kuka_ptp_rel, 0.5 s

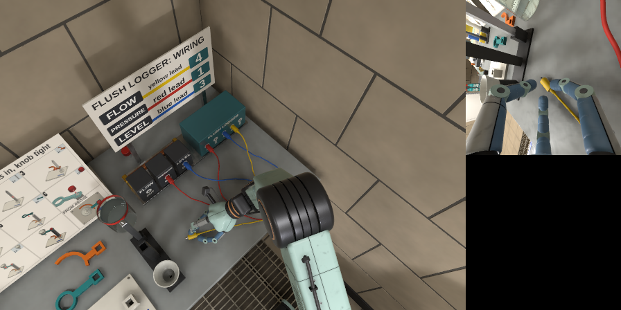R joints 27 39 115 76 56 24, 459 -33 36, 35 68 -64, -29 -57 -77, 26, tips 0 -21 146, 18 11 147, -18 11 147. Torso joints 280. Base. Camera 200 61 995, 34 -33 -88, -72 -70 -1

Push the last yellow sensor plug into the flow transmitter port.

PTP_REL {A1 -1.52, A2 2.40, A3 -0.90, A4 1.72, A5 -0.96, A6 -0.91}
GRIP(26.5)
